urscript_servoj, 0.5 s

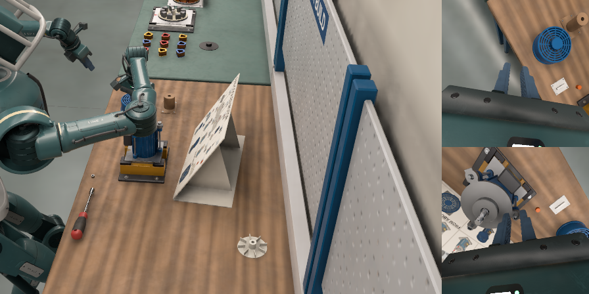R joints 93 10 -82 83 -88 98 -134, 464 14 187, 0 0 -100, -45 89 0, 18. L joints 73 88 -66 126 -111 79 56, 428 403 185, 48 15 -87, 30 -95 0, 20. Torso joints 337. Base. Camera -164 -1517 1211, 44 69 -57, 86 -50 6
servoj([1.6212, 0.1761, -1.4382, 1.4445, -1.5394, 1.7167, -2.3369]) # right
rq_move(213) # right
servoj([1.2788, 1.5329, -1.1552, 2.1913, -1.9409, 1.3783, 0.9798]) # left
rq_move(209) # left
set_torso([0.337])
set_base([0.000, 0.000, 0.0000])

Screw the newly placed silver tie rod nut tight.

servoj([1.6213, 0.1777, -1.4384, 1.4469, -1.5388, 1.7161, -2.2801]) # right
rq_move(255) # right
